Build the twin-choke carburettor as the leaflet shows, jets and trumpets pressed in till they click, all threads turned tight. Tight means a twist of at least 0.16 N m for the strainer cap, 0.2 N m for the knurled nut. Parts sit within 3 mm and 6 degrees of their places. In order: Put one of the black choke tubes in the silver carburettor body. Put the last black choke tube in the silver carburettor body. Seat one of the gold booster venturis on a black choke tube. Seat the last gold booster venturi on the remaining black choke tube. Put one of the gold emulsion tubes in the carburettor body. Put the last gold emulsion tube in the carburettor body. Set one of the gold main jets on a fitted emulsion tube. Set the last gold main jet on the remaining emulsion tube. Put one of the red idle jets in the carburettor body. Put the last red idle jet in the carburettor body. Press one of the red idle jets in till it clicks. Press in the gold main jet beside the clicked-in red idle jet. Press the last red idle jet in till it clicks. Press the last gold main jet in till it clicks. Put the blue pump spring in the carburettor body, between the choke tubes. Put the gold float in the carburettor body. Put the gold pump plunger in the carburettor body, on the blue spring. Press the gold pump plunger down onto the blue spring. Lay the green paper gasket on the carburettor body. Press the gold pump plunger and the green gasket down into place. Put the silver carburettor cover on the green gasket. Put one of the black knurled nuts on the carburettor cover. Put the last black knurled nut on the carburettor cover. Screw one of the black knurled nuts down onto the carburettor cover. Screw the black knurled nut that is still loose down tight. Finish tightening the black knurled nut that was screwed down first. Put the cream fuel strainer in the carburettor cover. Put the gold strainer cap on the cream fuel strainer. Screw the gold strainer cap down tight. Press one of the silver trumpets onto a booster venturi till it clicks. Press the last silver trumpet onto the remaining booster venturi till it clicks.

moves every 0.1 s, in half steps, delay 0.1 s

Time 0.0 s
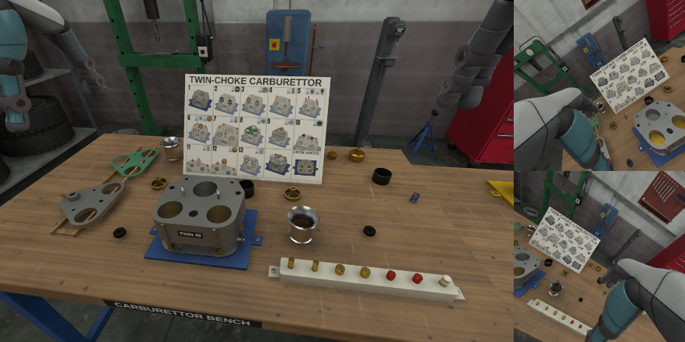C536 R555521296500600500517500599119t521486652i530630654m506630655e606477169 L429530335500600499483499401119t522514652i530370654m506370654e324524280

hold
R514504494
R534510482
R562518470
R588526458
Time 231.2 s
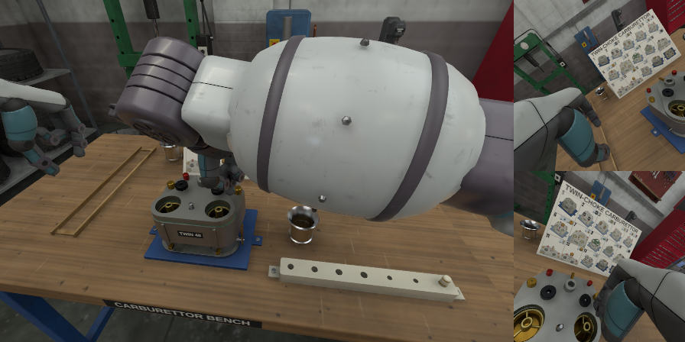C536 R489574339500600500547500588000t529554600i526560654m508554593e581531265 L411560342500600500480500402023t522472653i522411655m509446592e305520258

R449506543e452498535
R459506519
R485500505
Ri500501500
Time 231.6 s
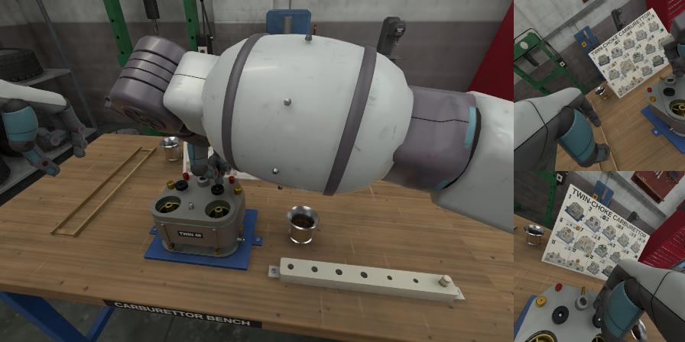C536 R482575346500600500547500588000t529554600i526558653m508554593e574530271 L410560343501600500481500402023t522472653i522411655m509446592e305520259

hold
hold
Ri500502501
R499490499
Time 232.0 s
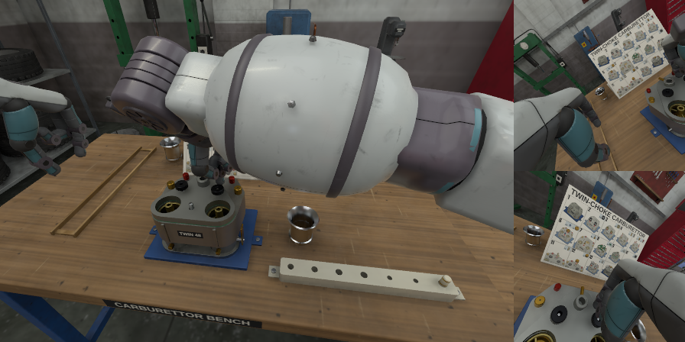C536 R483575346500600501547500588000t529554600i526559653m508554593e574530271 L411560342500600500480500402023t522472653i522411655m509446592e305520259

R499472499
R497464497500494500500i499500500
R490476494500486500500
R481490488500476500500i500499500
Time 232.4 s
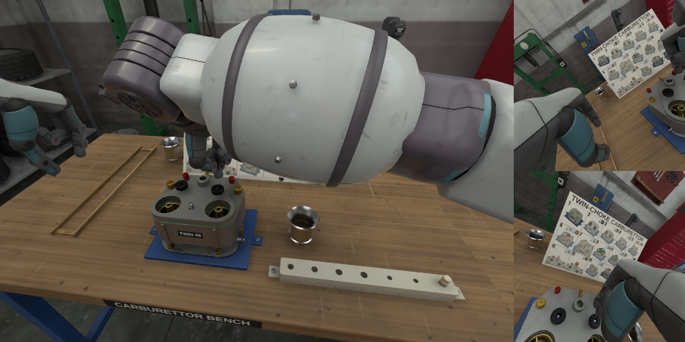C536 R482570346500600501544500590000t529554600i526560654m508554593e573528271 L410560342500600500480500402023t522472653i522411655m509446592e305520259

R472498483500466500500e514500491
R465500479500454500500e515502489
R459500474499446501500e520506486
R456500471499444501500
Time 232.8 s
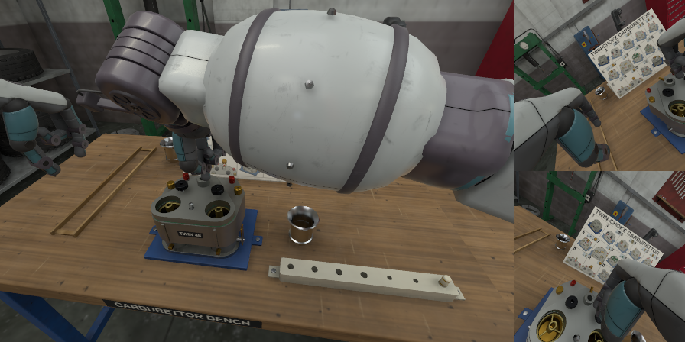C536 R475570342500600501518499598000t529555600i526559654m508554593e576528269 L410560342500600500480500402023t522472653i522411655m509446592e305520259

R460500475499450501500
R469502481499460501500
R479508487499472501500
R488518492500482503500
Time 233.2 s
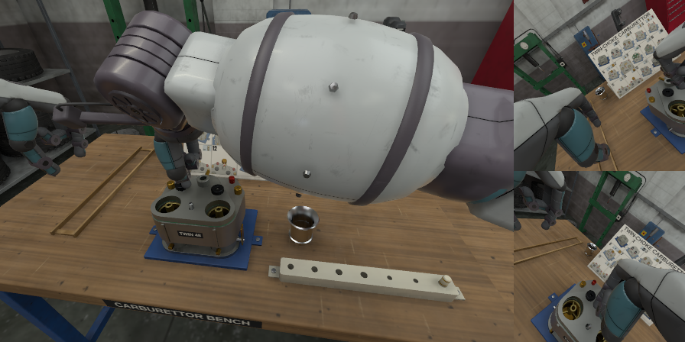C536 R468570337501600500485500599000t529555600i526559654m508554593e578531268 L410560342500600500480500402023t522472653i522411655m509446592e305520259

R493530496
R487530502
R472520510500500500500e477500517
R464508516
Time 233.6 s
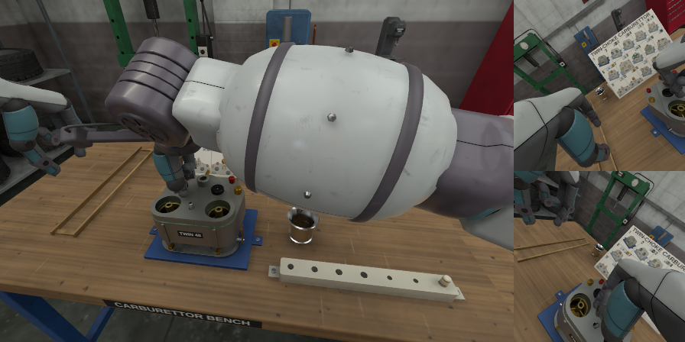C536 R465575337499600500479500598000t529555600i526558653m508554593e579535268 L411560342500600500480500402023t522472653i522411655m509446592e305520259

R467502522i500502501
R479502530
R493502534i499504501
R507500531i499506502
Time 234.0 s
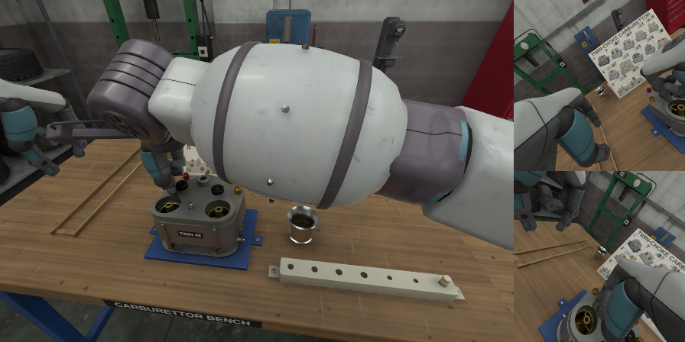C536 R459575341500600500479500598000t529554600i527557653m508554593e573534272 L410560342500600500481500402023t522472653i522411655m509446592e305520258

R518500524i499503501
R525500517
R530502511i499501500
R534498504
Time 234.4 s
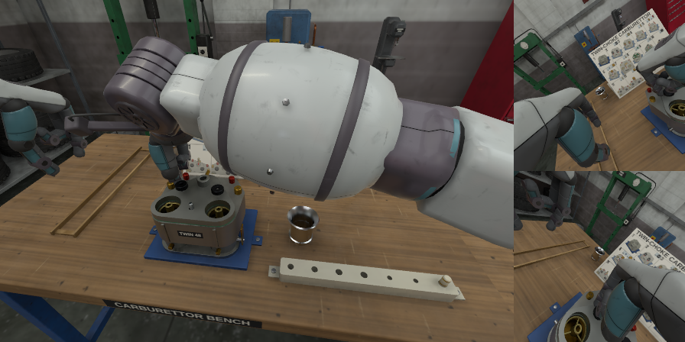C536 R461575346500600500479500598000t529555600i525563655m508554593e572535272 L410560342500600500481500402023t522472653i523411655m509446592e305520258

R538494496i500498499
R533494484e531492477
R524498467i500499500
R508502458
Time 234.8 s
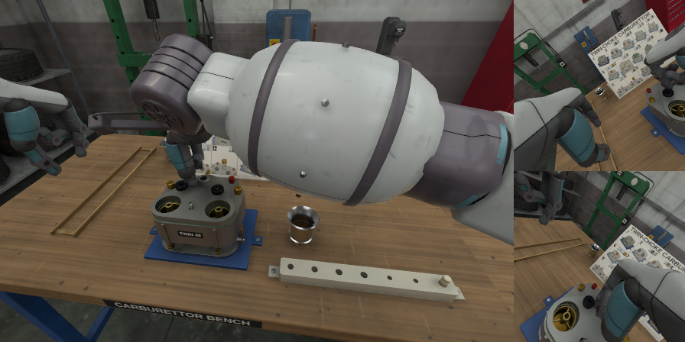C536 R469575344499600500479500598000t529554600i526560654m508554593e578535268 L411560343500600500480500402023t522472653i522411655m509446592e305520259

R486504458
R470504473
R460504497
R461502514
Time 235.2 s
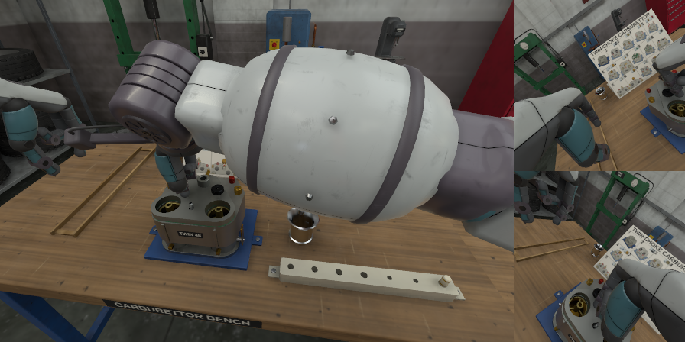C536 R465575337499600501479499598000t529554600i526559654m508554593e579535267 L411560342500600500480500402023t522472653i522411655m509446592e305520258

R467502525i500502501e466494523
R479502530e474494517
R493502534i499506502e486498509
R506502532i499505502
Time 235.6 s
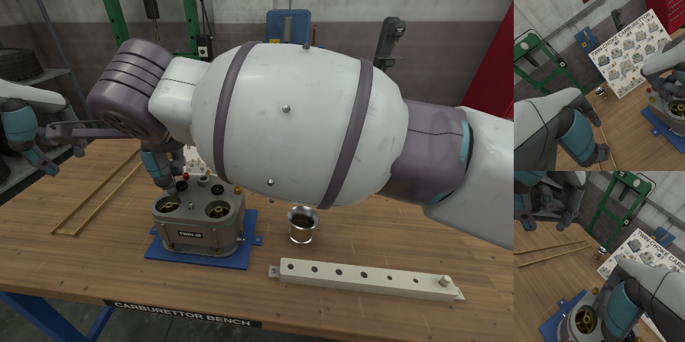C536 R459575341500600500479500598000t529554600i527556652m508554593e573534272 L410560342500600500481500402023t522472653i522411655m509446592e305520258

R517500526i499506502
R528500520
R528500511i500501500
R531498504i500499500
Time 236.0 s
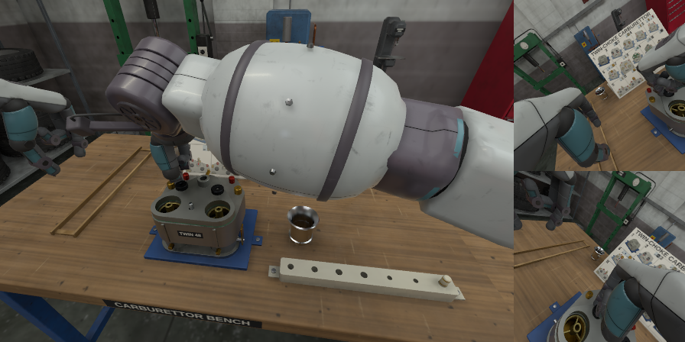C536 R462575346499600500479500598000t529555600i526562654m508554593e573535272 L410560343500600500480500402023t522472653i523411655m509446592e305520259

R537494498
R533494484i500498499
R524500467i500498499e527492479
R506504460i500497499e519494485
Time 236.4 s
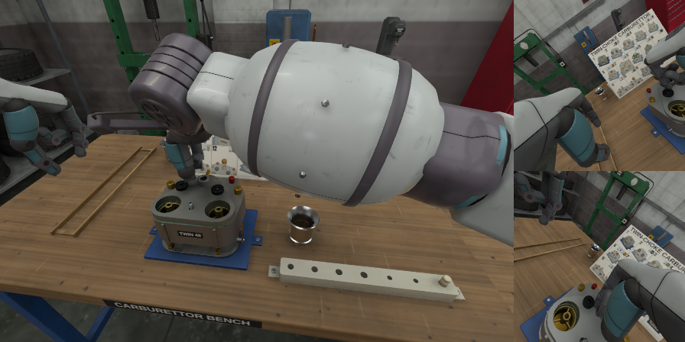C536 R469575344499600500479500598000t529555600i526560654m508554593e578535269 L411560343500600500480500402023t522472653i522411655m509446592e305520259

R485502460
R470502473i500499500
R460504497i500501500
R461504514
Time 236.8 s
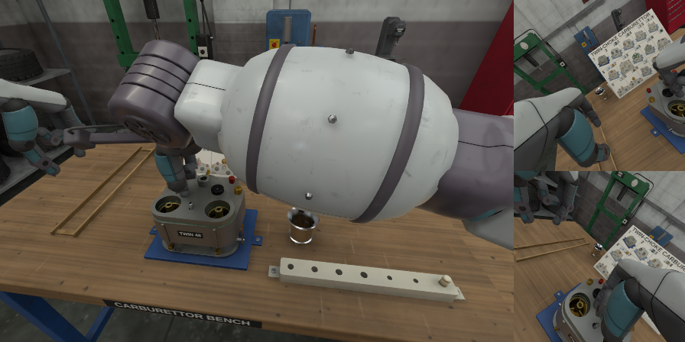C536 R465575337499600501479499598000t529555600i526559653m508554593e579534267 L410560342500600500480500402023t522472653i522411655m509446592e305520258

R469502523
R481500531
R493500534i499503501e486496509
R506500532i499503501e495494503
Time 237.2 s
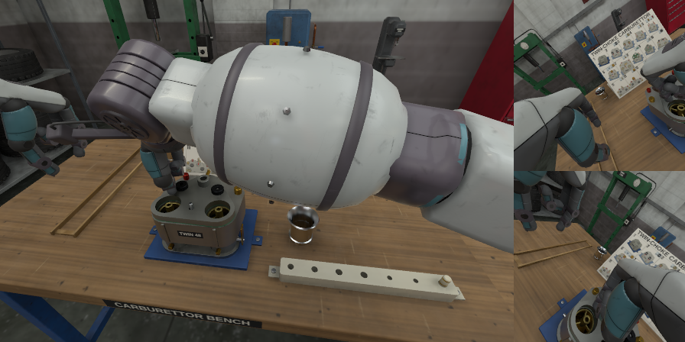C536 R459575341500600500479500598000t529553600i526557653m508554593e573535272 L410560342500600500481500402023t522472653i522411655m509446592e305520258

R517500526i499504501
R527500518i499504501
R533502514
R531502514i500502501
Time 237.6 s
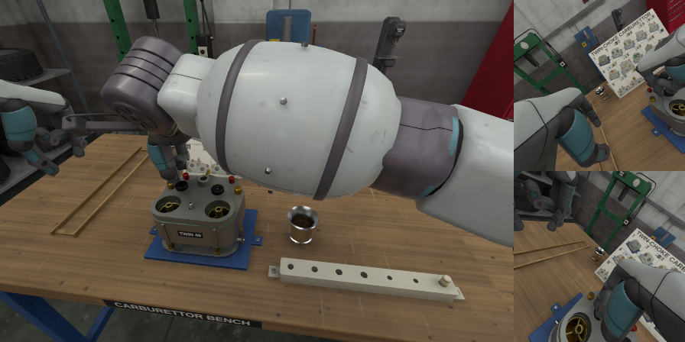C536 R461575346500600500479500598000t529554600i525562654m508554593e572534272 L410560343501600500481500402023t522472653i522411655m509446592e305520258

R518500519
R505502521i500501500
R498502514i500499500
Ri500498499
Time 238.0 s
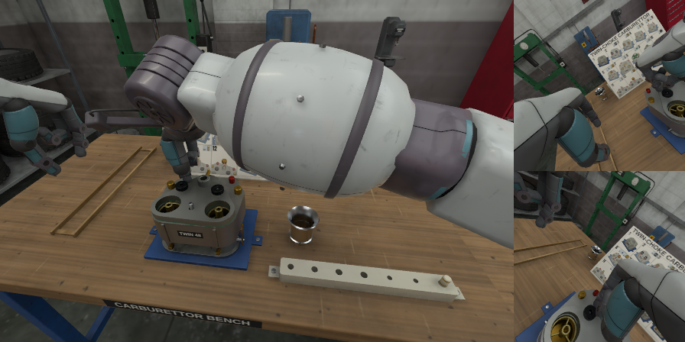C536 R465576349499600500479500598000t529555600i526560654m508554593e574535271 L411560342500600500480500402023t522472653i522411655m509446592e305520259

hold
Ri500499500
Ri500499500
hold
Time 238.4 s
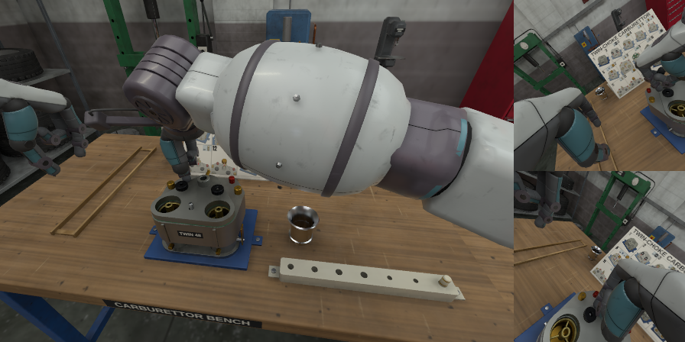C536 R464575349500600500479500598000t529555600i526560654m508554593e573535272 L410560342500600500480500402023t522472653i523411655m509446592e305520259

R504500498i500499500
R519494482i500499500
R532490467
R533494457e539494471
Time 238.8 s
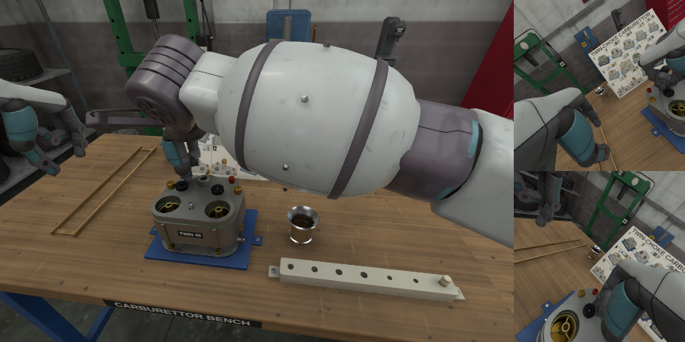C536 R467575347500600500479500598000t529555600i526559654m508554593e575535271 L410560343500600500480500402023t522472653i523411655m509446592e305520258

R519502455e527494479
R495504458e509498492
R474504466e492498506
R461504487e476496518
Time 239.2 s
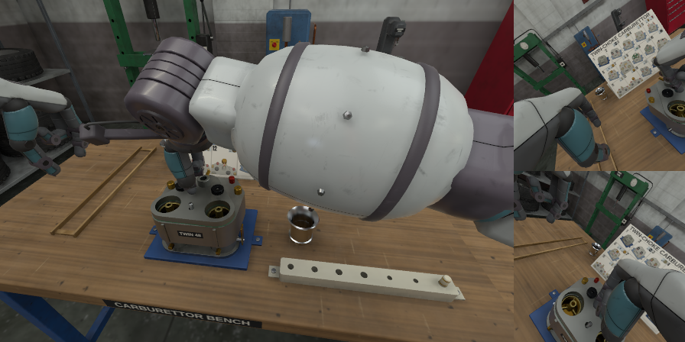C536 R469575338499600501479499598000t529555600i526559654m508554593e581535266 L411560342500600500480500402023t522472653i523411655m509446592e305520259

R458504508e467498525
R464502519e469498523
R475502526
R488502532i499506502
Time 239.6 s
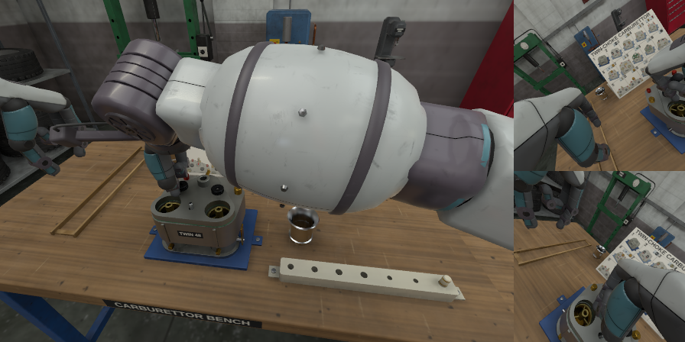C536 R461575339500600500479500598000t529554600i527554651m508554593e575534270 L410560342500600500480500402023t522472653i523411655m509446592e305520259

R501500535i499508503
R516500530i498509503
R527502524i498510504
R534502517
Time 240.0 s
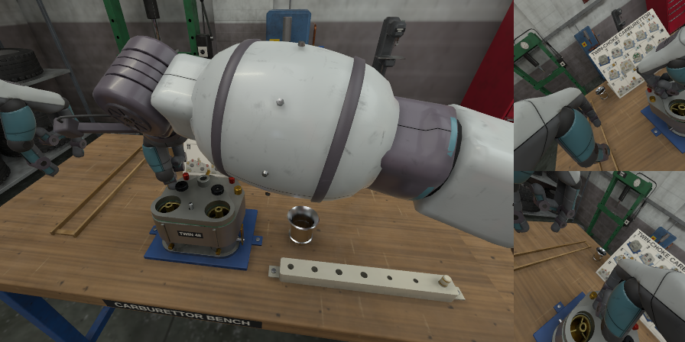C536 R459575344500600500479500598000t529555600i526560654m508554593e572534273 L410560342501600500481500402023t522472653i523411655m509446592e305520258

R537502509i499505501
R537496501i500497499
R535494491i501495499e531492477
R527498476
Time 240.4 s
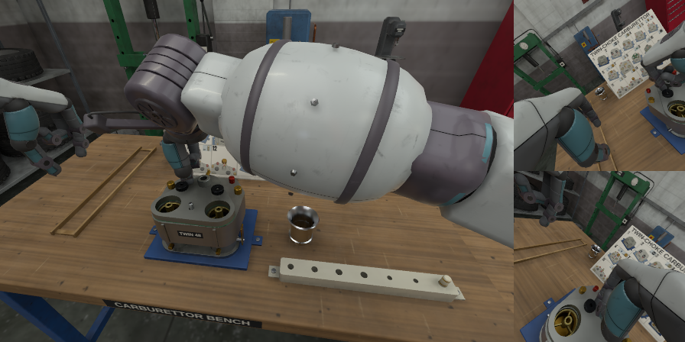C536 R467575346499600500479500598000t529555600i525565655m508554593e576535270 L411560342500600500480500402023t522472653i522411655m509446592e305520259

R515502462
R495504458
R477502466
R462502488
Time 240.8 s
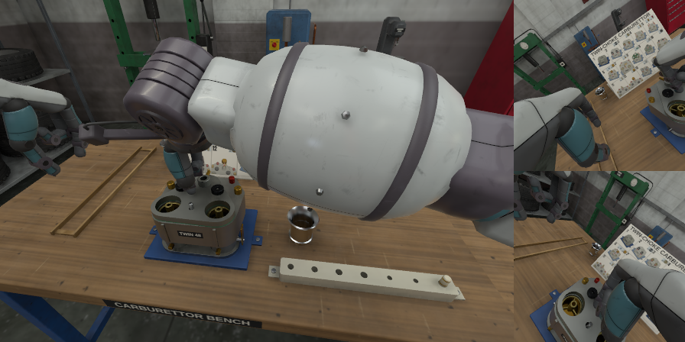C536 R469575338499600501479499598000t529554600i526560654m508554593e581535266 L411560342500600500480500402023t522472653i522411655m509446592e305520258

R458504508
R464504519
R476502527e473494519
R489502533
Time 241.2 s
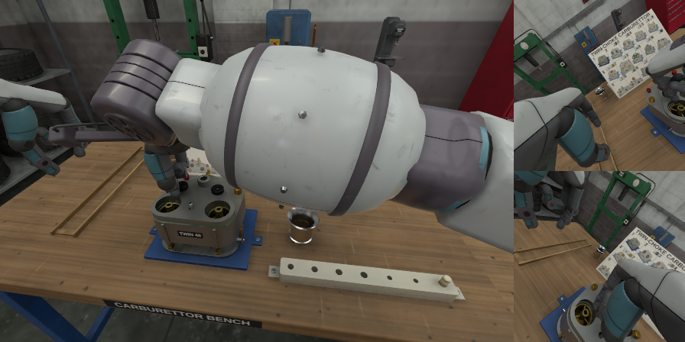C536 R461575339500600500479500598000t529553600i527555652m508554593e575535270 L410560342500600500480500402023t522472653i522411655m509446592e305520259

R502502537
R515500532i499505502
R527500524i498506502
R535502515
